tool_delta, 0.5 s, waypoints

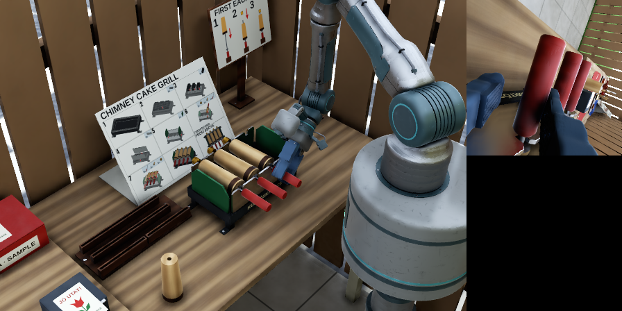R 126 1190 1317, -47 56 -69, -36 -83 -43, 44. Base. Camera 1325, 0 65 76, 100 0 0

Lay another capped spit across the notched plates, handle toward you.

R506503471500499499500 B500500500
